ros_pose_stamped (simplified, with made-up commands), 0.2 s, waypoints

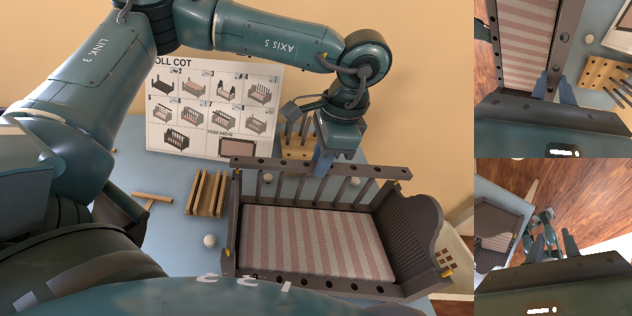R 409 -327 300, -24 6 -97, -25 -97 0, 35. L 436 92 190, -1 1 -100, 86 51 0, 23. Base. Head 36 45. Camera 95 48 513, 57 42 -71, 59 -81 0
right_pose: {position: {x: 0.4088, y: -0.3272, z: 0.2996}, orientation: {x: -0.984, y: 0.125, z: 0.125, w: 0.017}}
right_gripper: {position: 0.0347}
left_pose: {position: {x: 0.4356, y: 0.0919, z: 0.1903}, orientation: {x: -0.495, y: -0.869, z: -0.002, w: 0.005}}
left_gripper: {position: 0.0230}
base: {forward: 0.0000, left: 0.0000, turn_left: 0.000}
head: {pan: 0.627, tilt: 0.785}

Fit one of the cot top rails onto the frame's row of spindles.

right_pose: {position: {x: 0.4087, y: -0.3272, z: 0.2996}, orientation: {x: -0.984, y: 0.125, z: 0.125, w: 0.017}}
left_pose: {position: {x: 0.4360, y: 0.0911, z: 0.1853}, orientation: {x: -0.492, y: -0.871, z: -0.004, w: 0.000}}
left_gripper: {position: 0.0004}
base: {forward: -0.0001, left: 0.0000, turn_left: 0.000}
